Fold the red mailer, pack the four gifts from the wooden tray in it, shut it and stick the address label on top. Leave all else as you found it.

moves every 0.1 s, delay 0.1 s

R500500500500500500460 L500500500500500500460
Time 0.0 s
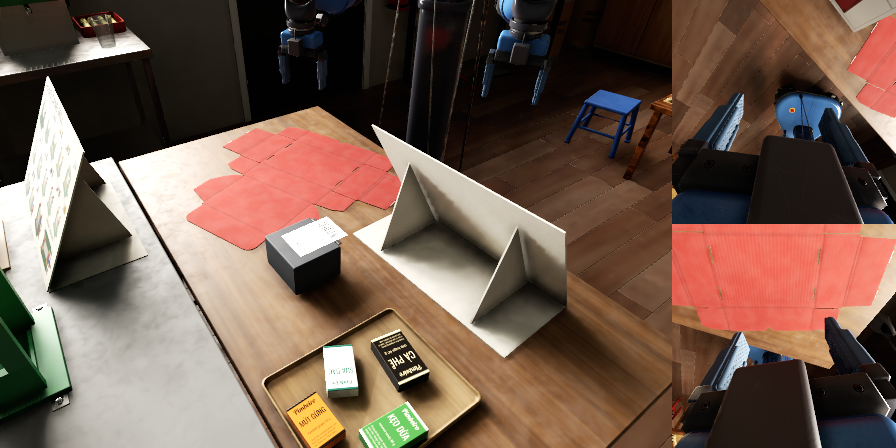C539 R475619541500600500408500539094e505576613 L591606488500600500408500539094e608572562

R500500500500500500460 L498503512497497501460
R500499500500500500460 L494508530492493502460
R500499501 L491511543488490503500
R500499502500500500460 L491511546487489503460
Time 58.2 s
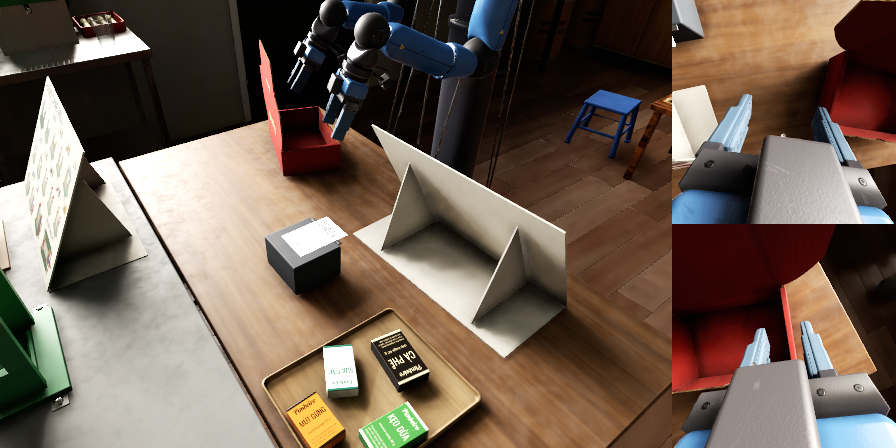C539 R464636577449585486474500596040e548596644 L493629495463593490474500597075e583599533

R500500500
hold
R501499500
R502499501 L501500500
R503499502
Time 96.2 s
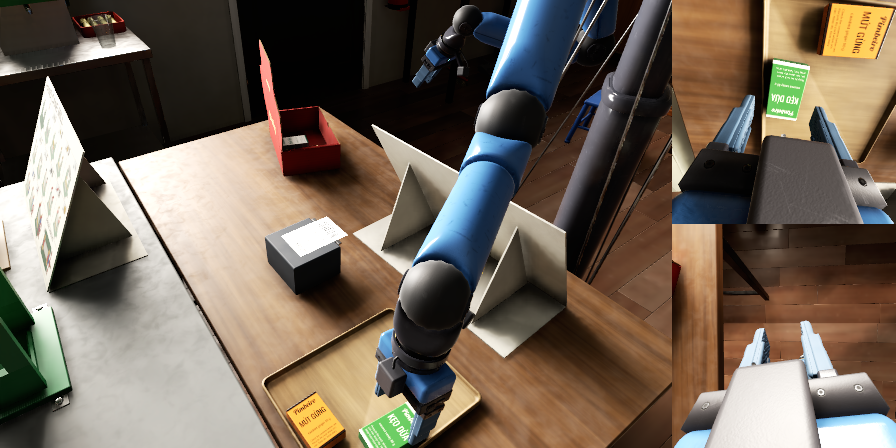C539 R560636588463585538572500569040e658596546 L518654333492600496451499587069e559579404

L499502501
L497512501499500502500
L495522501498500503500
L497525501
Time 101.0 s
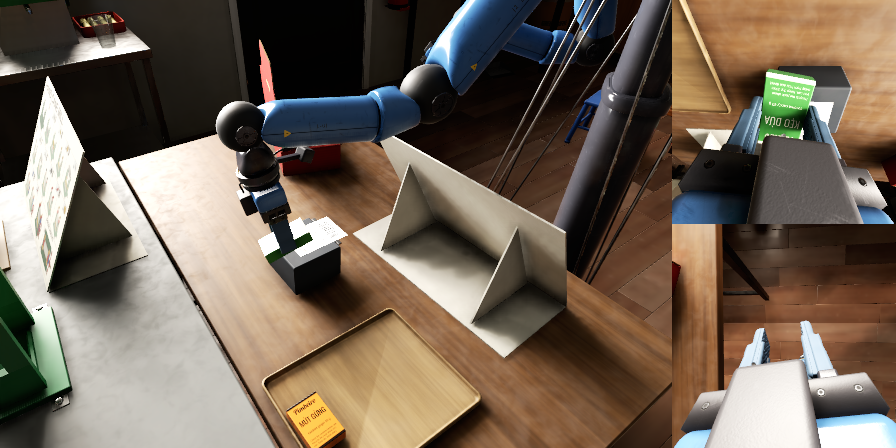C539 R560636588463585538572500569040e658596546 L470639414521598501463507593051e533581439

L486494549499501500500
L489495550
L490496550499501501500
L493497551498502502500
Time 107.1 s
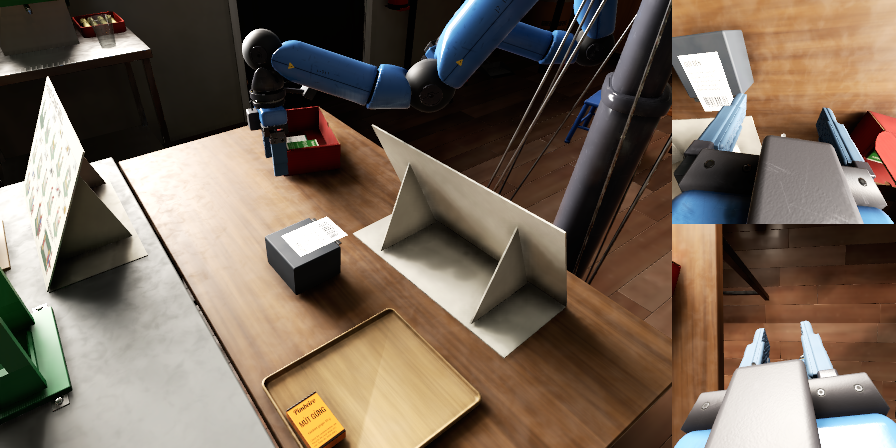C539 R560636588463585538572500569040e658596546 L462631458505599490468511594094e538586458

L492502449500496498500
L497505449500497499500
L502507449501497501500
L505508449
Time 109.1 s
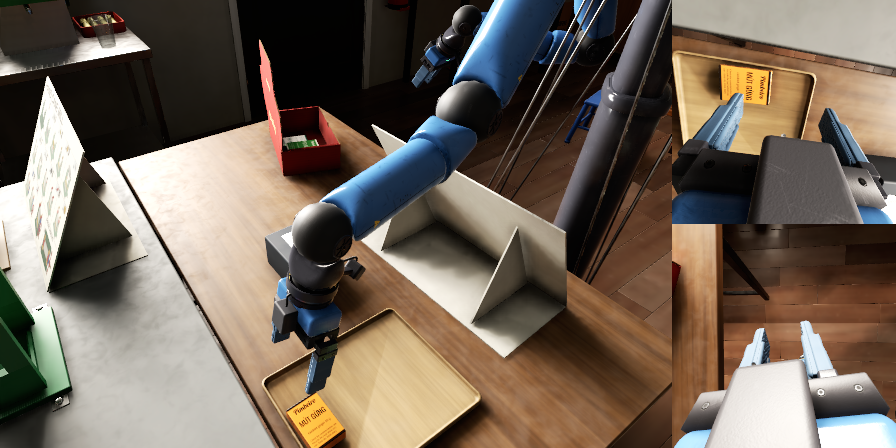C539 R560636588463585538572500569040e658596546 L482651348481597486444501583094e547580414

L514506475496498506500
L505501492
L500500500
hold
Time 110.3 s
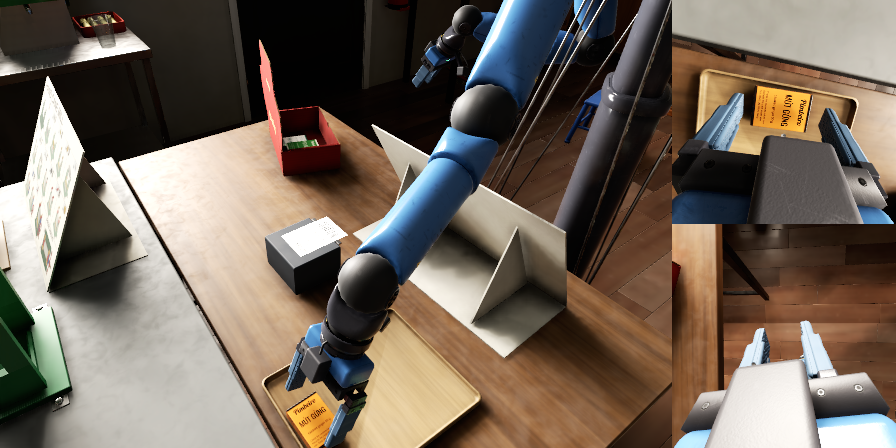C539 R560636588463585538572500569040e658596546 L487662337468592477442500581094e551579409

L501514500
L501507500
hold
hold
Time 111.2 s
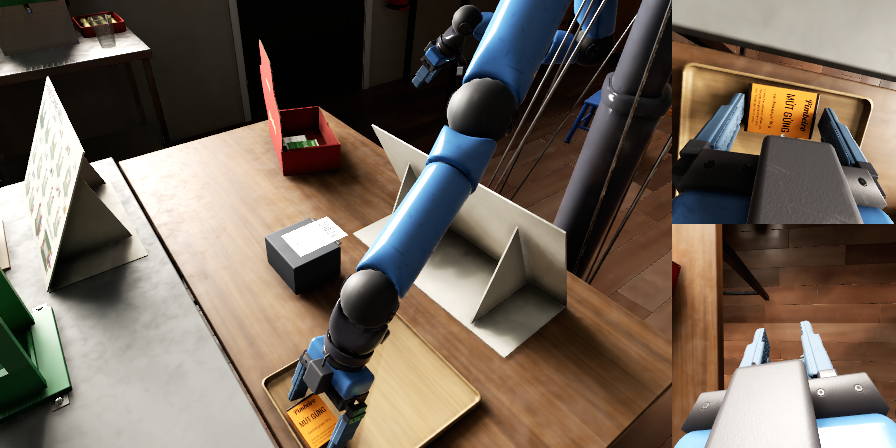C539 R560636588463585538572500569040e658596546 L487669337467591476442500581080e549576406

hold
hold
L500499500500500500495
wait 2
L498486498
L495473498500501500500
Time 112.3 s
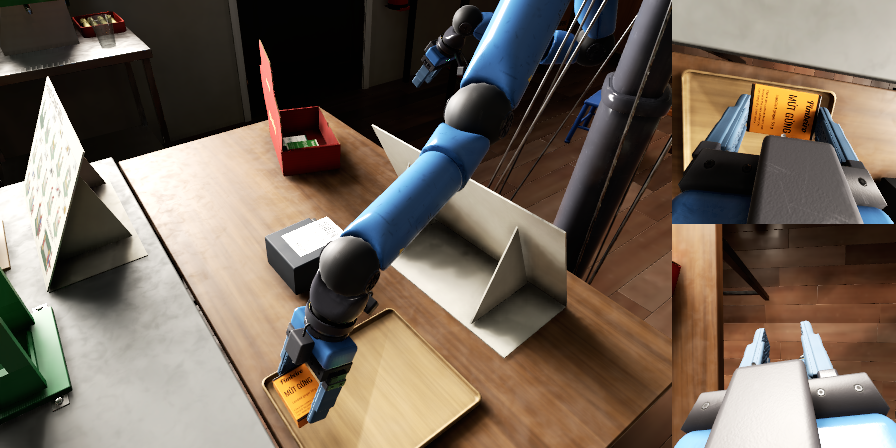C539 R560636588463585538572500569040e658596546 L481656344472594482446500584078e549580412

L478483546505507492500
L481482546504508492500
L482482547504508493500
L483482547504507494500
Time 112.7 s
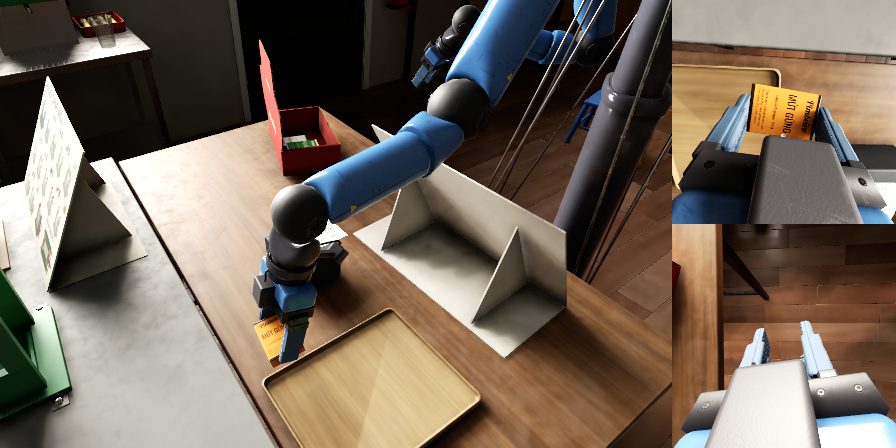C539 R560636588463585538572500569040e658596546 L471648367483598492457500590078e543581421

L485482548503507494500
L486482548503508494500
L486482548503508495500
L487482548502508495500
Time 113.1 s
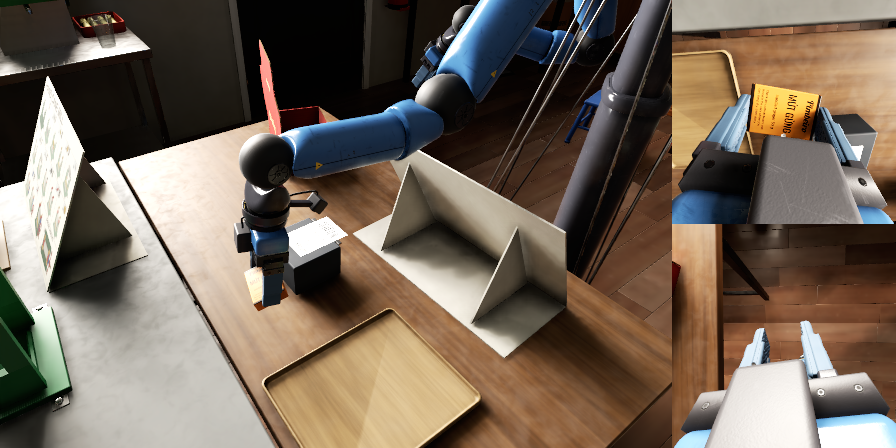C539 R560636588463585538572500569040e658596546 L465641386490599497466499594078e540582427

L489482548501508496500
L489482548501507497500
L489482549501507497500
L489482549501508498500
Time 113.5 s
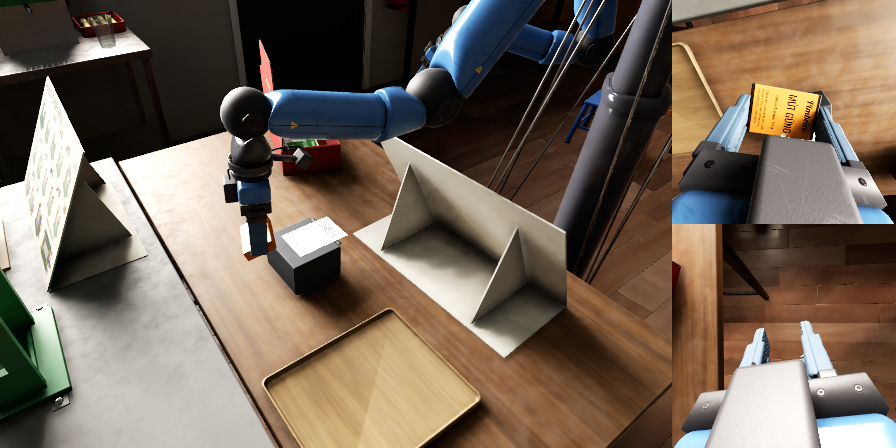C539 R560636588463585538572500569040e658596546 L459632410496600499479500598078e536582437

L490483549501508499500
L492484549500508500500
L494485549500508501500
L496485551501508502500
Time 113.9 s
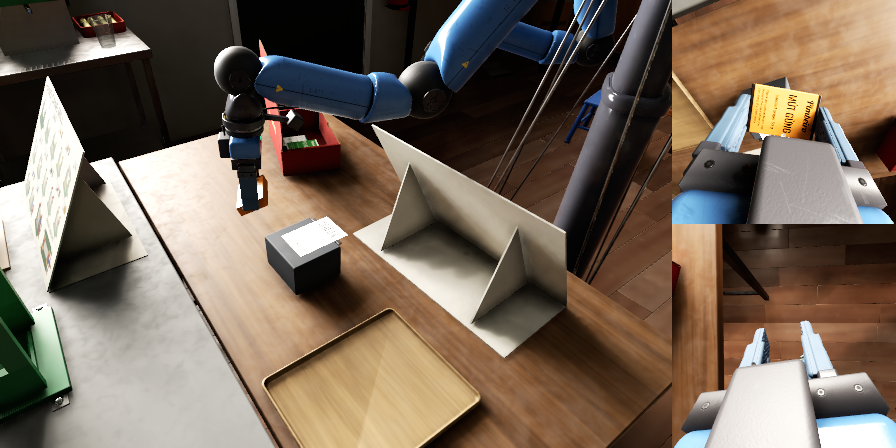C539 R560636588463585538572500569040e658596546 L455625431496600500491500600078e534583446

L499486551501508503500
L503487551500508504500
L508488550501508506500
L512489550501508506500
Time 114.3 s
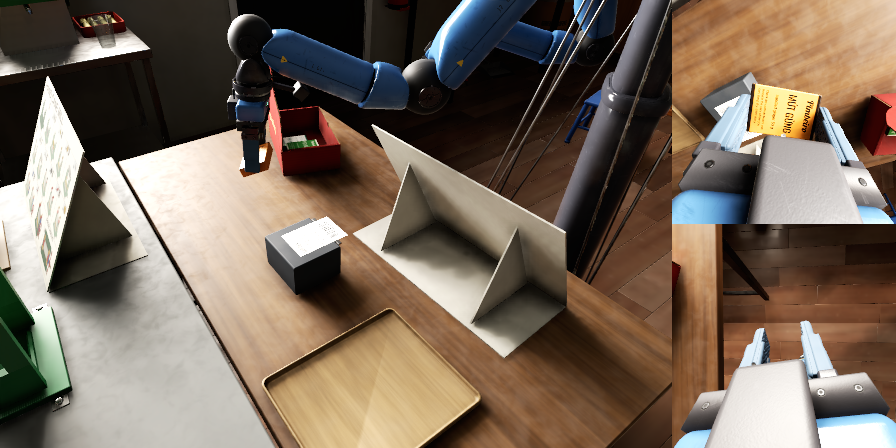C539 R560636588463585538572500569040e658596546 L456620451491600500502500600078e536585452

L515490549501508506500
L516491549502509507500
L518492549502509506500
L518492549502508505500
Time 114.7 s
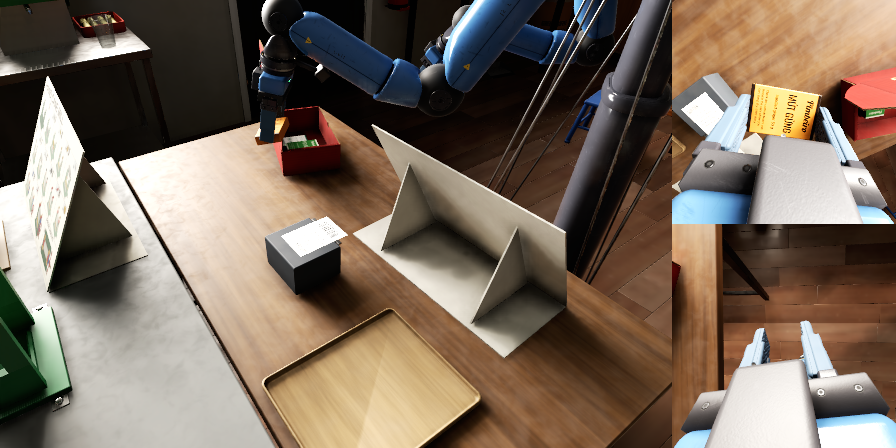C539 R560636588463585538572500569040e658596546 L462616473481598504515499599078e545589460

L517492549502508505500
L517493550502508505500
L516494550501508504500
L515495550501508504500
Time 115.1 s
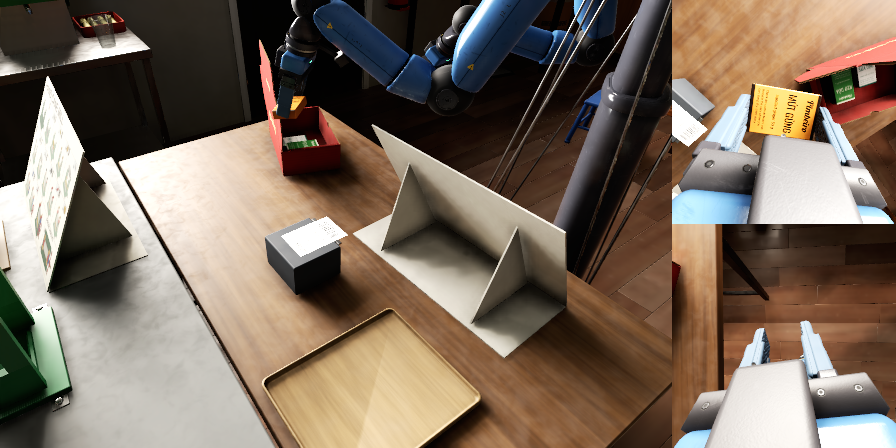C539 R560636588463585538572500569040e658596546 L471612498474596509528499596078e553592468

L513496552501508504500
L511498552501508503500
L508501553502508503500
L506503553502508504500
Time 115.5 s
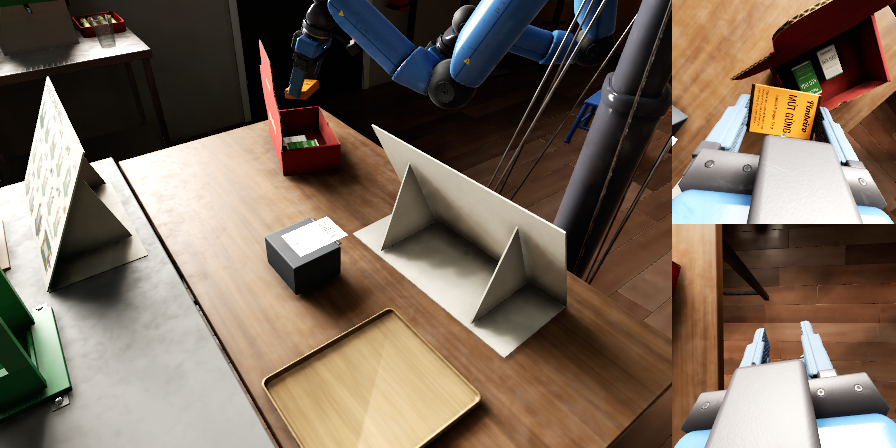C539 R560636588463585538572500569040e658596546 L475611518471595513539499592078e554592473

L505504553502508504500
L505504553502508504500
L504505553502509504500
L503505549502508504500
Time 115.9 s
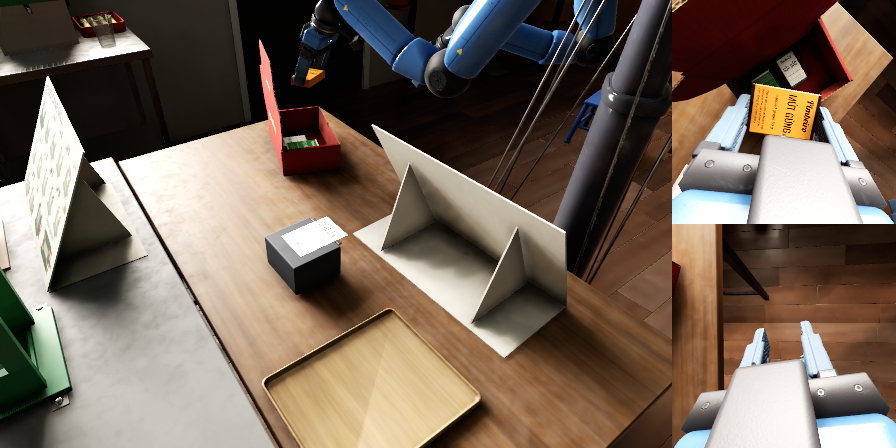C539 R560636588463585538572500569040e658596546 L478614545467592520551500586078e553588484

L502502530501505502500
hold
L499499499
hold
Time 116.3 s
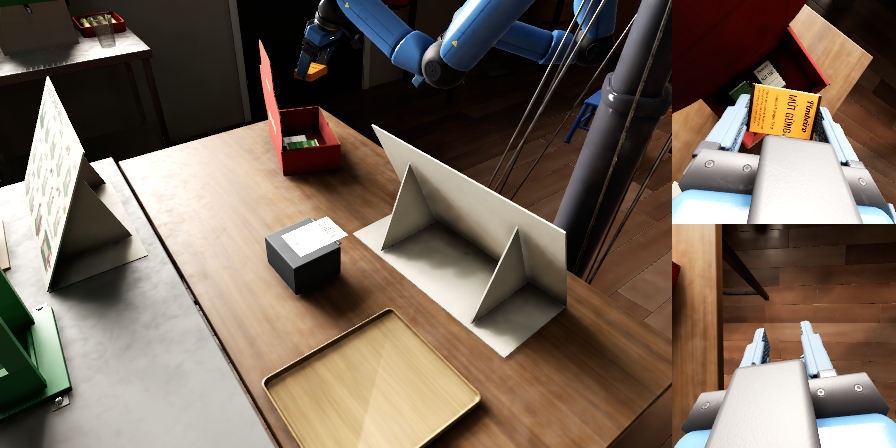C539 R560636588463585538572500569040e658596546 L478615553466592522555500584078e553587487

hold
hold
B500499501
B501494505
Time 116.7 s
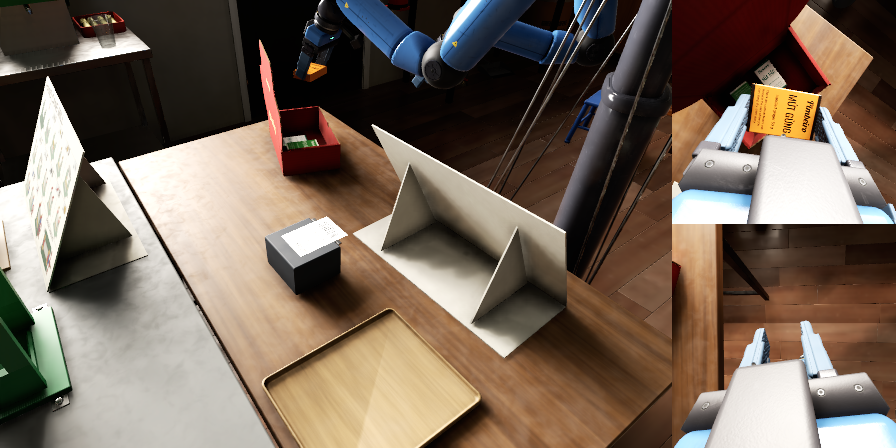C539 R560636588463585538572500569040e658596546 L478615552466591522555500584078e553587487

B502487511
B503480517
L501500503 B505474523
B506467528
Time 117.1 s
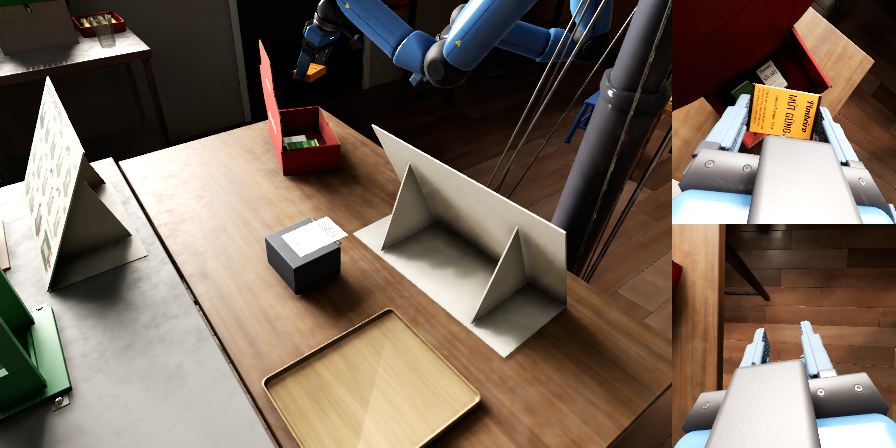C539 R557635592462585537569500573040e658596555 L477615552465591521551500586078e555587491

B507461532
B508457537
B510452542
B511448545
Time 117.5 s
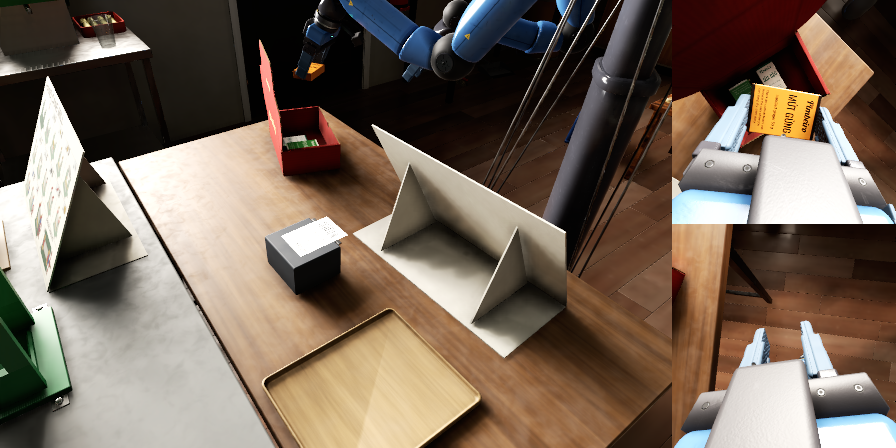C539 R551636602458585532560500580040e655596577 L477614554463591516541500591078e561587502

B512445548
B512442551
B513439553
B513436554
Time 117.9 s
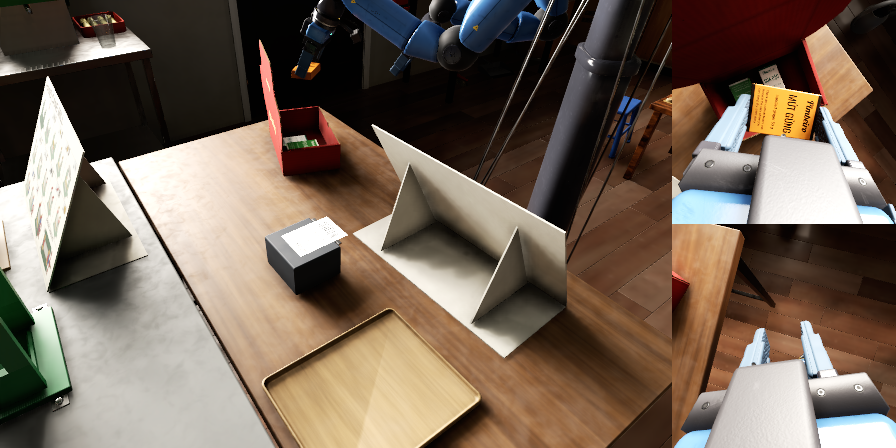C539 R541636615453585525547500588040e648596606 L474615556461591510526500597078e566587517

B514436555
B514436556
B514437555
B513437554
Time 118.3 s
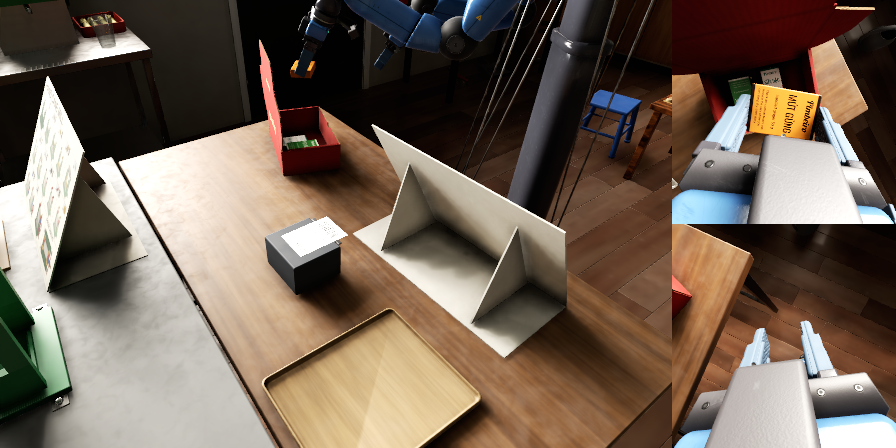C539 R530636626450585517533500594040e638596629 L472614557460591504511500599078e568587530

B513439553
B512441551
B511445548
B510448545
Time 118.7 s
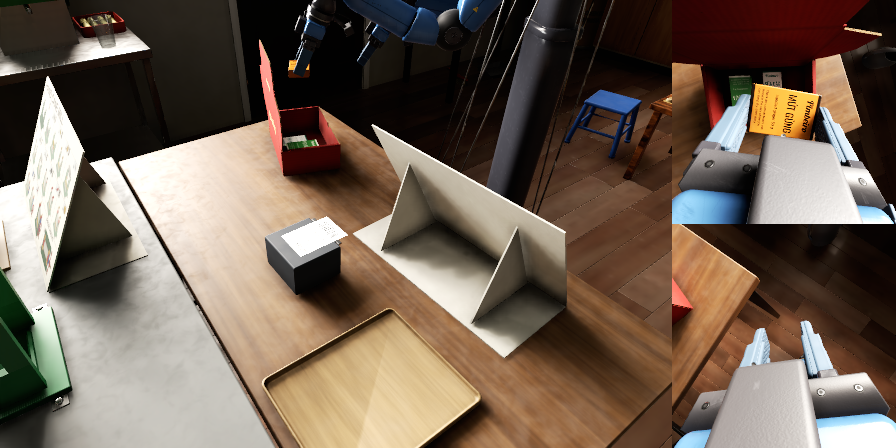C539 R515636635448585509518500598040e621596656 L470615558460592498495500600078e569587547

B510452541
B509457537
B507463533
B506469528
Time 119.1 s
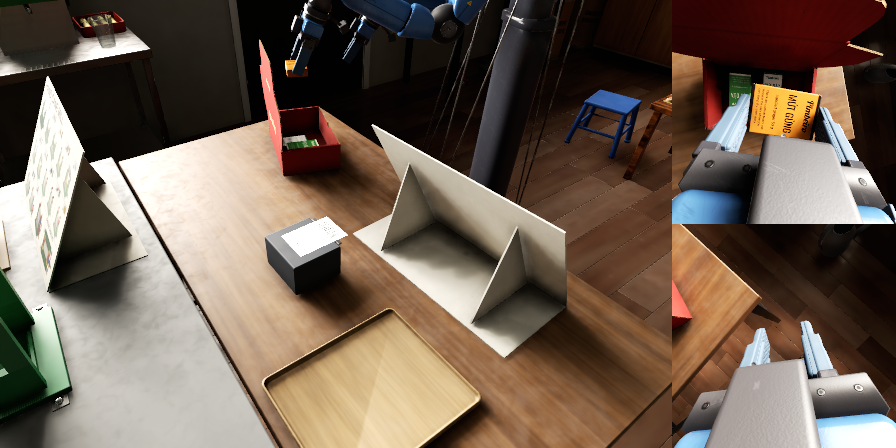C539 R503636641447585503506500600040e606596675 L468615559460592493483500599078e567587561

B505475522
B503481516
B502487511
B501494505
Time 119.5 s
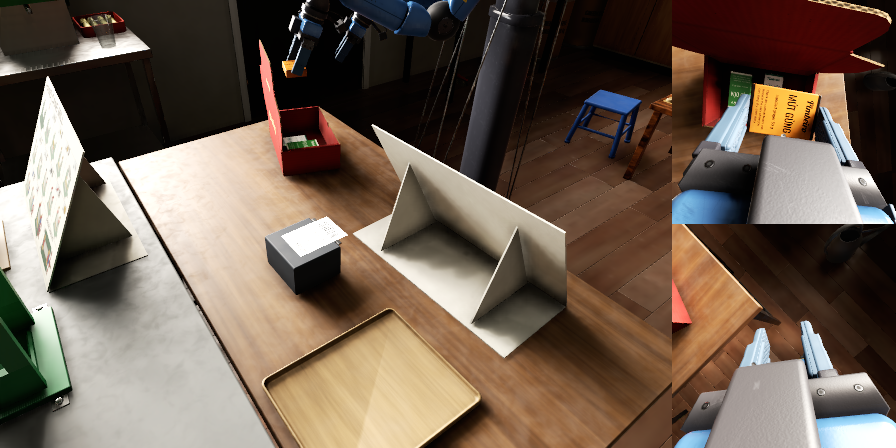C539 R497636643447585499499500600040e595596686 L466615559461592490477500597078e565587568

hold
hold
hold
hold
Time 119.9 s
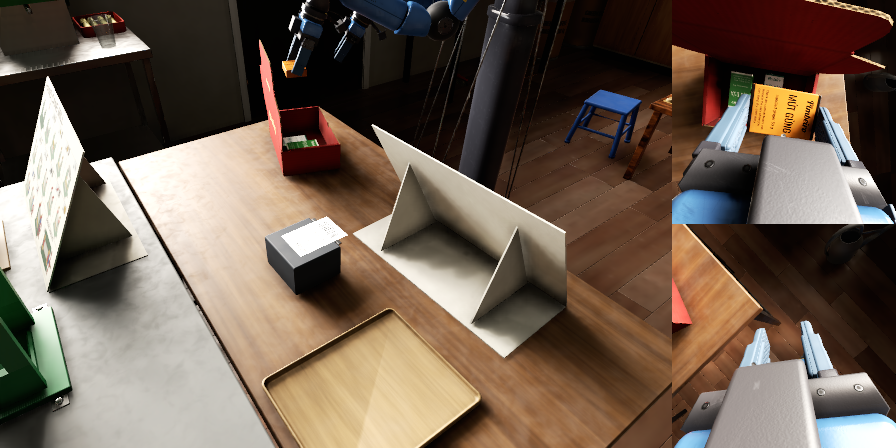C539 R497636642447585499499500600040e594596686 L467615558461592490477500597078e565587569

hold
hold
R500502500 L500502500
R500508500e500508500 L500508500e500508500
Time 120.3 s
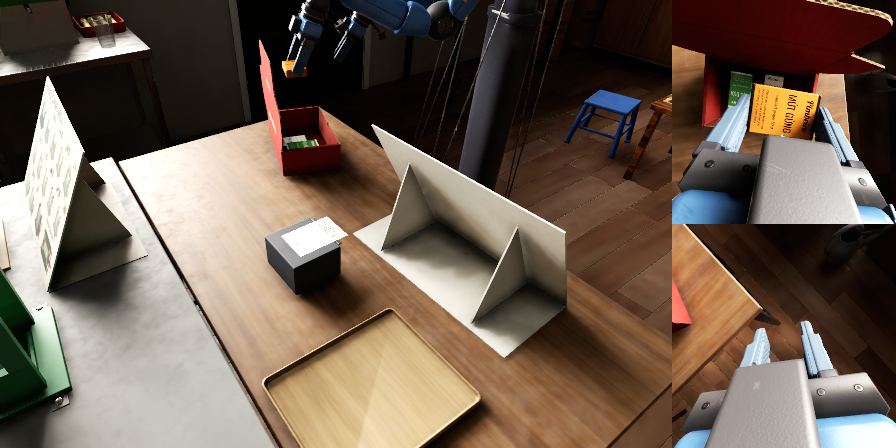C539 R497636642447585499499500600040e595596686 L467615559461592490477500597078e565587569

R500515500e500517500 L501515499e500517500
R500521500e500521500 L501521500e500522500
R500525500e500521501 L500525500e501522500
R500525500e500521501 L499525501e501521500
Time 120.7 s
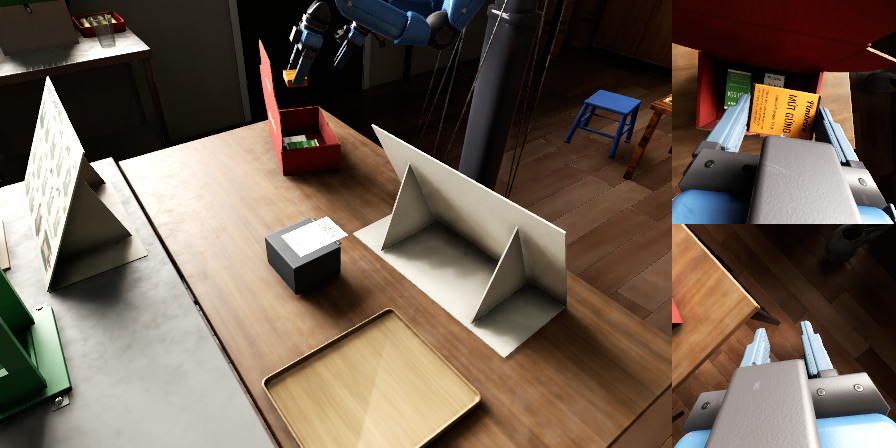C539 R497644642447585499499500600040e595602686 L467623558461592490477500597078e565593569

R500521500e500520500 L500521500e500521500
R501519500e500520500 L501518500e500520500
R501519500e500520500 L501518500e500520500
R500520500e500520500 L500519500e500520500
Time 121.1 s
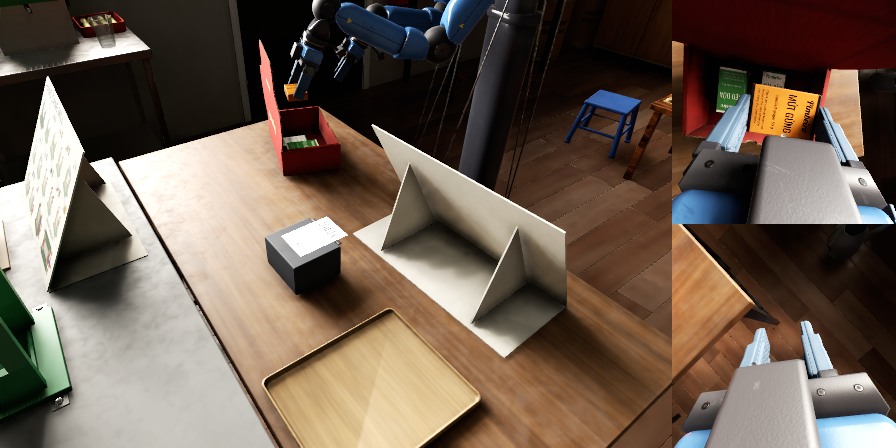C539 R497654642447585499499500600040e595611686 L467632559461592490477500597078e566602569

R500520500e500520500 L500520500e500520500
R500519500e500520500 L500520500e500520500
R500519500e500520500 L500519500e500520500
R500516500e500520500 L500516500e499520500
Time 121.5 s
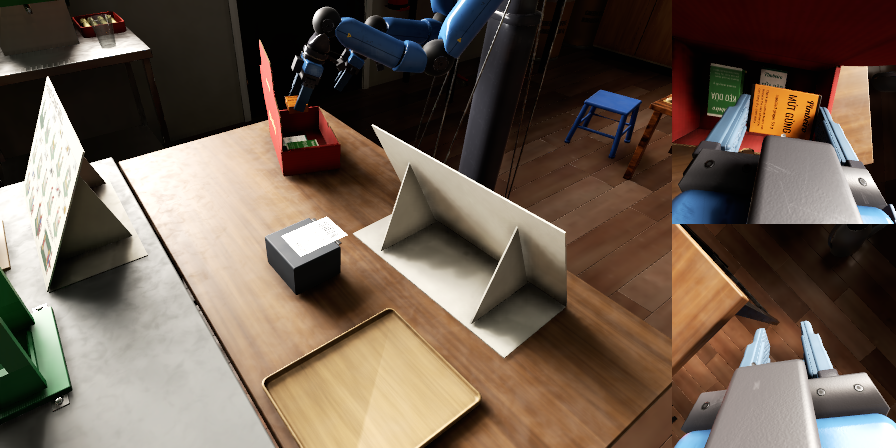C539 R497662642447585499499500600040e595620686 L467641559461592490477500597078e566611569

R500510500e499517500 L500509500e498516500
hold
hold
hold
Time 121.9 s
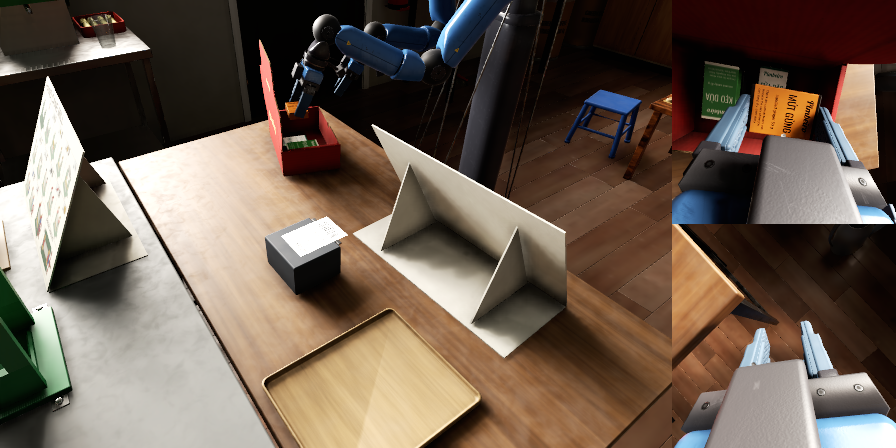C539 R497666642447585499499500600040e594626686 L466645559461591490477500597078e565617569

L501501500
hold
L498506497
L494520492500499500500
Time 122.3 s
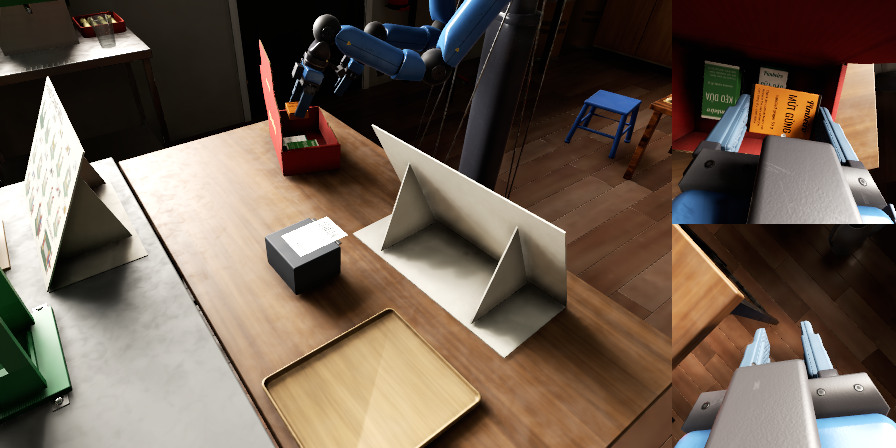C539 R497666642447585499499500600040e594626686 L467645558461591490477500597078e565617569

L491531489
L493532492
L496527497500500501500
L498521500
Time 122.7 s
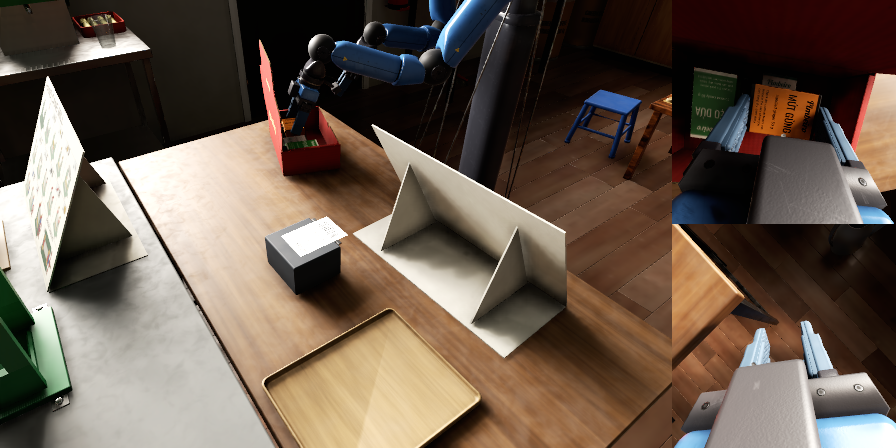C539 R497666642447585499499500600040e594626686 L463658555461592490476500597078e565617567

L500515501
L501508501
L500504500500500500513
hold
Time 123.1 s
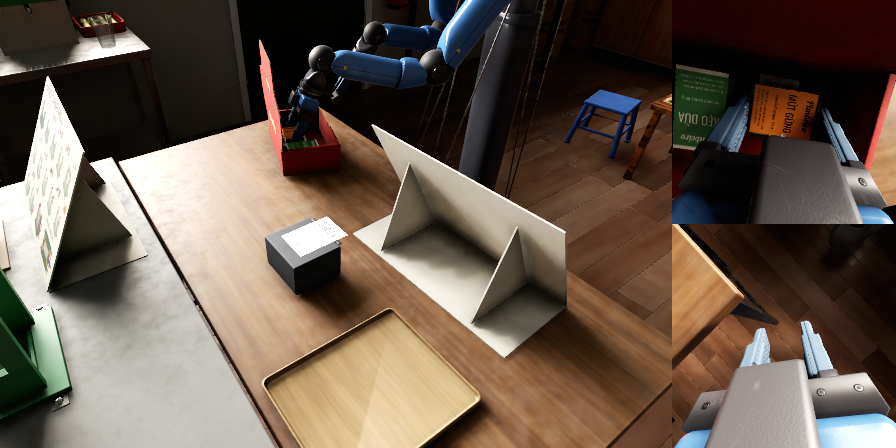C539 R497666642447585499499500600040e594626686 L463663555460591490476500597078e566617567

hold
hold
hold
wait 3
L501486500
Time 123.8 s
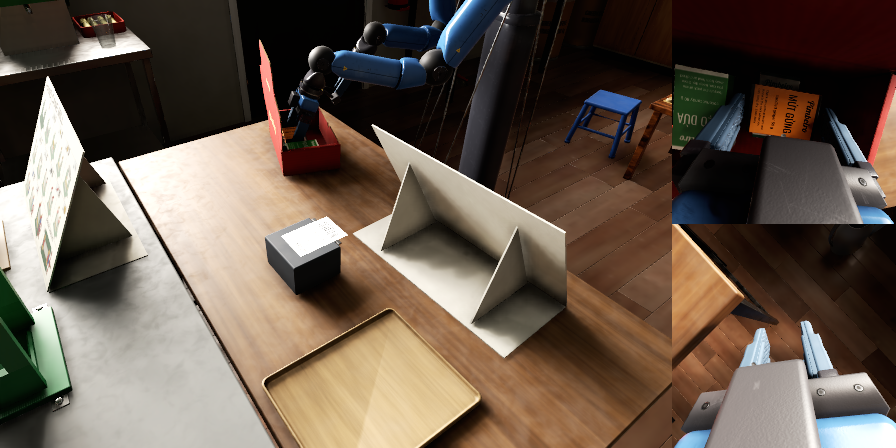C539 R497666642447585499499500600040e594626686 L463664555461591490476500597091e566617567

L503472500500500500497
R497498498500498501500 L506465499500500501500
R491495494499496502503 L510467497500500502500
R478488485497492504500 L511478491499500504500
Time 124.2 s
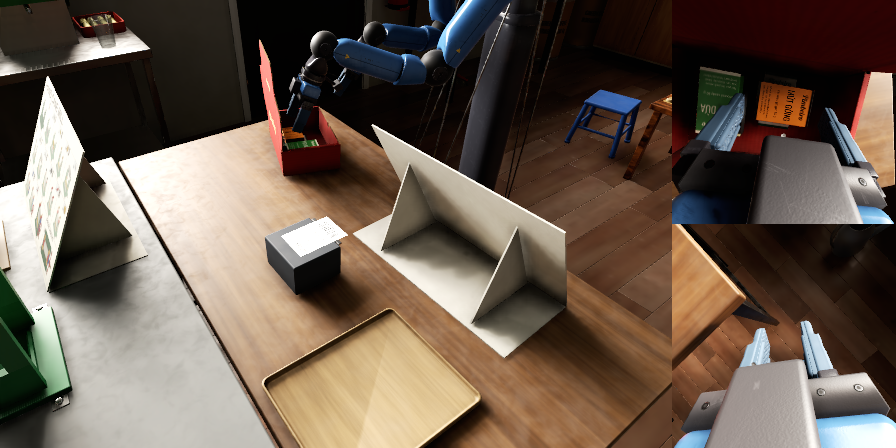C539 R495665641446584497496501600040e594627685 L466650554459591490476500597091e567618567

R466483477496487506504 L510491484498500505500
R461481474496484507500 L510499480498500506475
R461480473497484507500 L510499480498500507463
R462479473496484507500 L510499481498500507500
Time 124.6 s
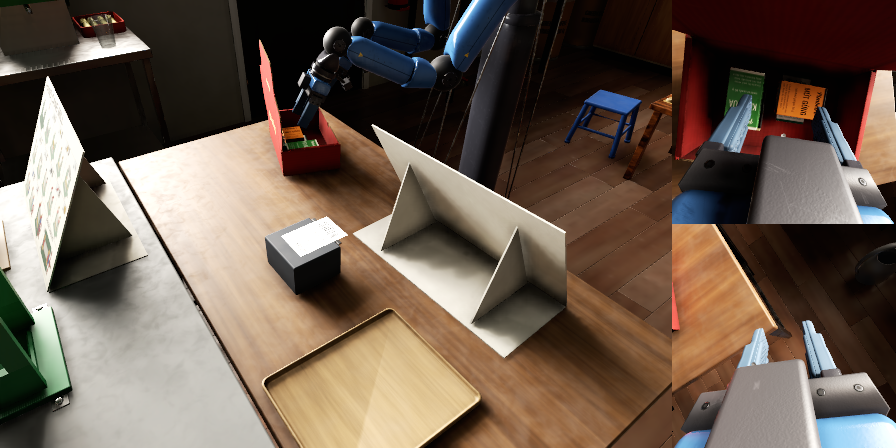C539 R481658632441579482477505597044e587629679 L470648548452587488476500597068e572621566

R462480474496484507504 L510498481498500507480
R462480475496484507500 L510498481498500507500
R462479474496484507500 L510498480499500507500
R463479474496484508500 L510498480499500507500
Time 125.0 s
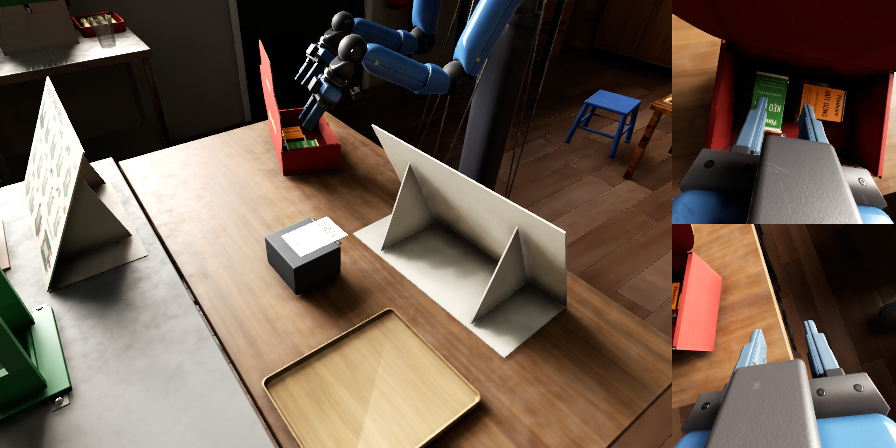C539 R464650620440571463453506588048e572630672 L474647539443581486476500597041e581624565

R463480474496484508500 L511498481498500507500
R463480474496484507500 L511498481498499507500
R464479474495485507500 L510497480498499507500
R464479475495485507500 L510497481498500507500
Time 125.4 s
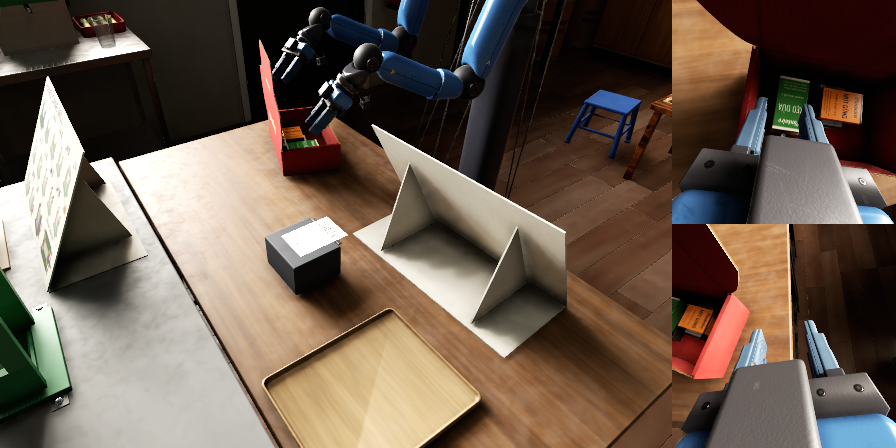C539 R445639607445560443431505572048e551627664 L479646529434573483475500597041e590627564

R464480475496484507500 L511498481498500507500
R464480475496484507500 L510498481498500507500
R467481477496486507500 L510498482498500507500
R480488486498491504500 L506498489
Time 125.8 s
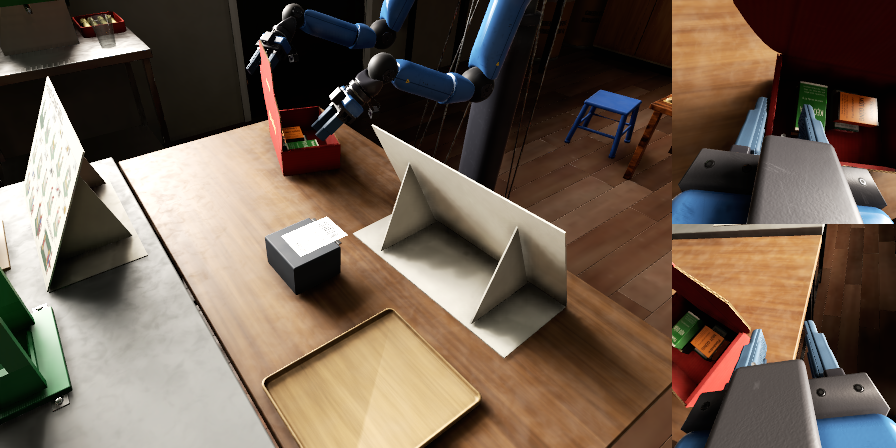C539 R430631596454551427416501554048e531620660 L484645521427565481476500597041e597629564

L502499496
R501499500
hold
hold
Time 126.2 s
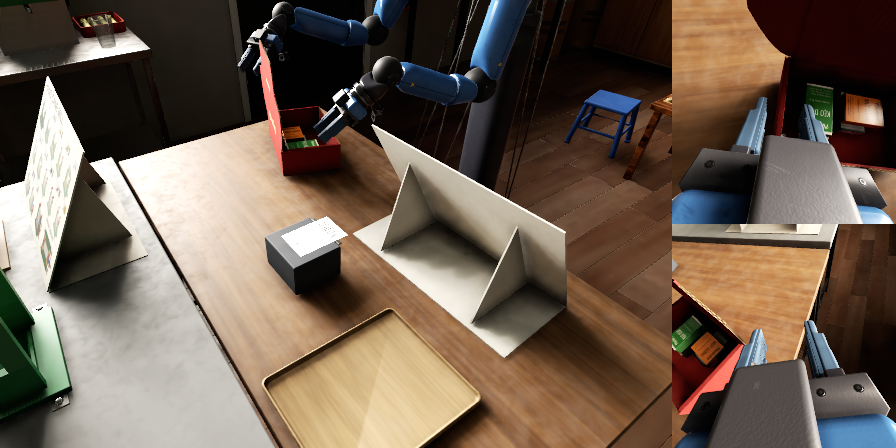C539 R428630595456550426414500551048e529618660 L484645520426565481475500597041e597629564

hold
R500501499
R501501499 L499501500
hold
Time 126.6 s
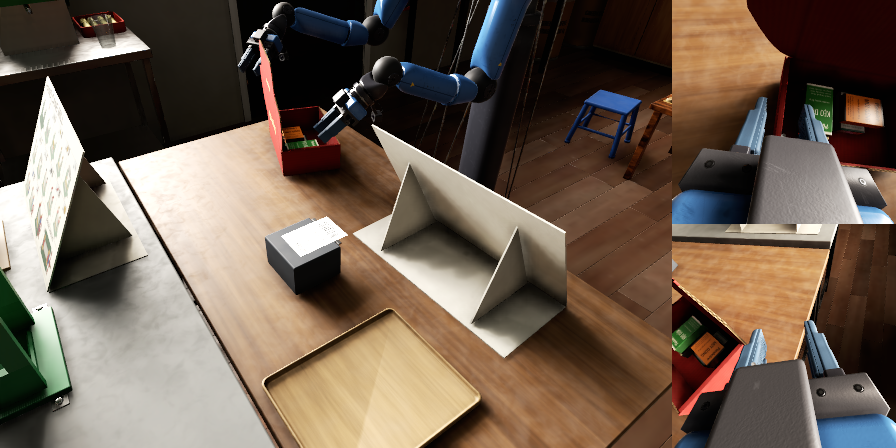C539 R428630594456550426414500551048e529618659 L484645520426565481475500597041e597629564

hold
hold
R501500496 L497508499
R502500492 L494516499
R502500490 L493518498
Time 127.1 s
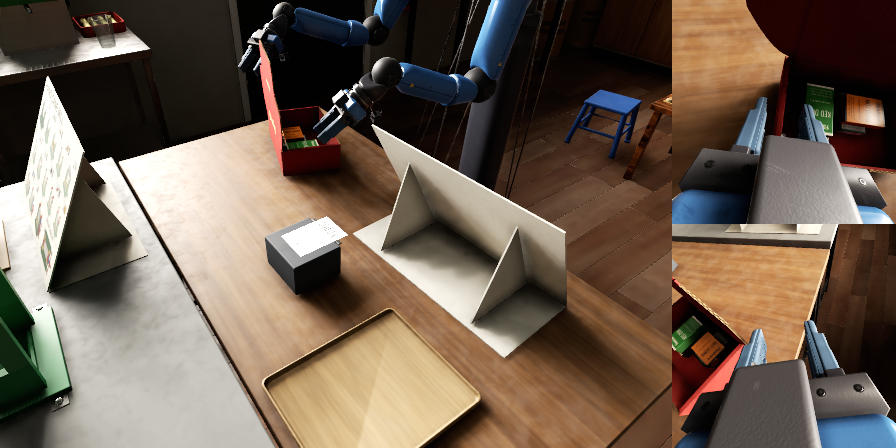C539 R429630593456550426414500551048e529618659 L483648520426565481475500597041e597628564

R502500491 L493518498
R502500491 L493518498
R502499491 L493517498
R502499494 L496511499
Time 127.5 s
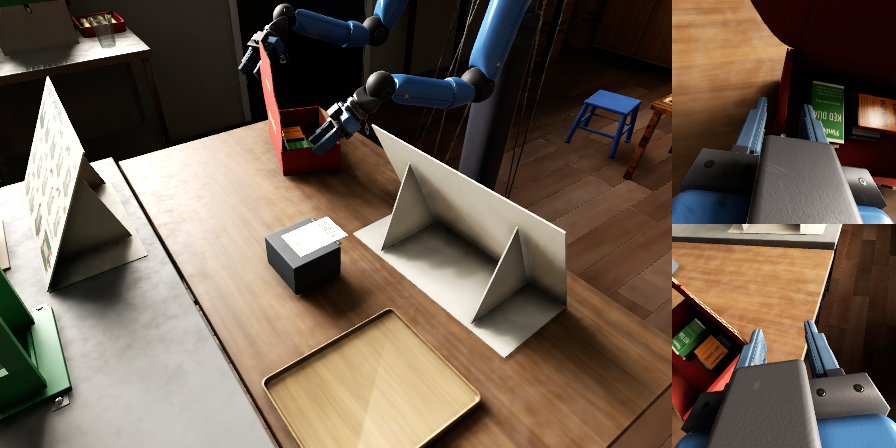C539 R429630590456550426414500551048e530618658 L480655519426565481475500597041e595628564

hold
hold
L500499500500499501460
R500500501500499500500
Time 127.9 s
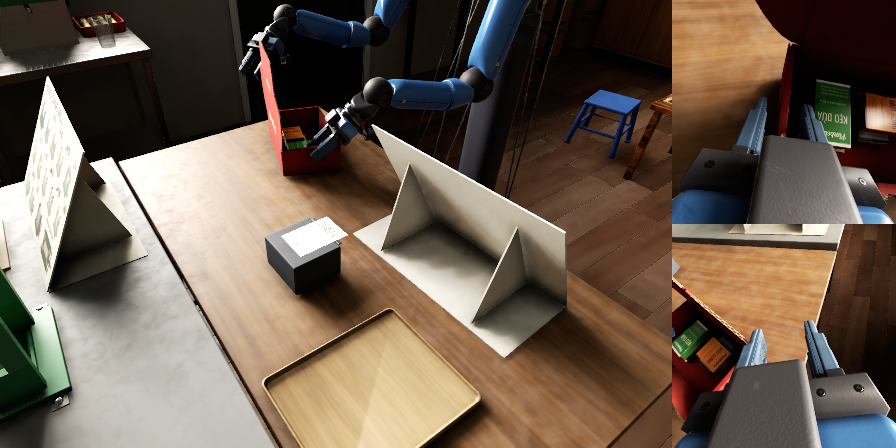C539 R430630588456550426414500551048e530618657 L479658519426565481475500597041e595628563

L501500500500500500500
hold
R500499500
hold
